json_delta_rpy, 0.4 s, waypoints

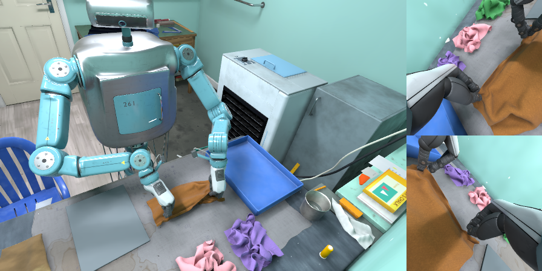R 509 -55 48, 10 2 -99, 98 19 10, 0, tips 15 44 124, 22 52 126, 4 50 125. L 521 139 54, -24 6 -97, -94 24 24, 0, tips 14 -40 125, 22 -50 126, 4 -49 125. Base. Camera 945 -253 814, -62 46 -64, 53 84 9

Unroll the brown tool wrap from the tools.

{"right": {"position": {"x": 1.3, "y": 0.2, "z": 1.3}, "thumb": {"thumb_x": 0.4, "thumb_y": 1.8, "thumb_z": -0.4}, "index": {"index_x": -0.2, "index_y": -2.4, "index_z": -0.6}, "middle": {"middle_x": 0.6, "middle_y": 0.0, "middle_z": -0.1}}, "left": {"position": {"x": -0.4, "y": -0.1, "z": 2.0}, "rotation": {"roll": -0.2, "pitch": 0.1, "yaw": 0.1}, "thumb": {"thumb_x": 4.1, "thumb_y": -28.7, "thumb_z": -13.2}, "index": {"index_x": -3.2, "index_y": 19.6, "index_z": -9.6}, "middle": {"middle_x": 1.5, "middle_y": 9.2, "middle_z": -4.9}}, "base": {"forward": 0.4, "left": 0.0, "turn_left": 0.0}}
